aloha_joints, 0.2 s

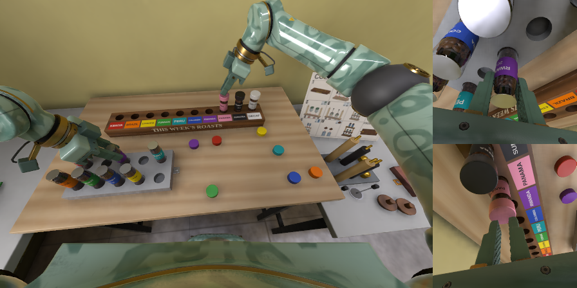R joints 94 18 -76 68 -114 95 114, 604 -29 138, 3 42 -91, -100 8 0, 13. L joints 76 87 -71 136 110 -80 17, 378 295 88, 20 -28 -94, 82 58 0, 29. Torso joints 279. Base. Head 0 56. Camera 162 0 451, 56 0 -83, 0 -100 0
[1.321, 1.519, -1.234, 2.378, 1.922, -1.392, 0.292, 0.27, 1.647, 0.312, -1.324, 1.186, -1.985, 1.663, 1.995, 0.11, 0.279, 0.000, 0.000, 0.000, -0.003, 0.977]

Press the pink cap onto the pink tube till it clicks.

[1.321, 1.518, -1.234, 2.378, 1.921, -1.391, 0.292, 0.19, 1.641, 0.311, -1.324, 1.183, -1.985, 1.657, 1.993, 0.11, 0.279, 0.000, 0.000, 0.000, -0.003, 0.977]
